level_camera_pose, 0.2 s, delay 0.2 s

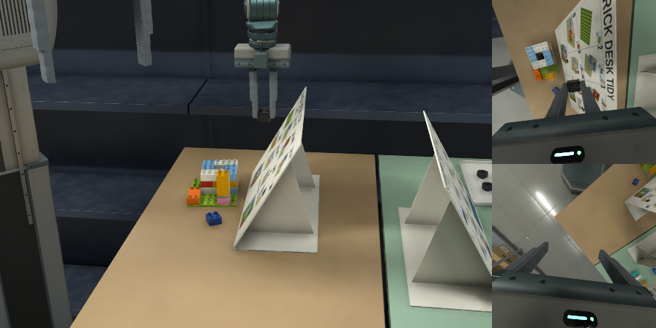R -207 228 865, 0 100 0, 83 0 56, 128. L 32 526 1503, 1 100 0, 99 -1 -14, 31. Base. Camera 1604, -1 40 91, 100 2 0
R448557466500600500583500556128 L508632626501600500599499486031 B500500500

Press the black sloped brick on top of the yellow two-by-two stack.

L488655628500600500600500493021
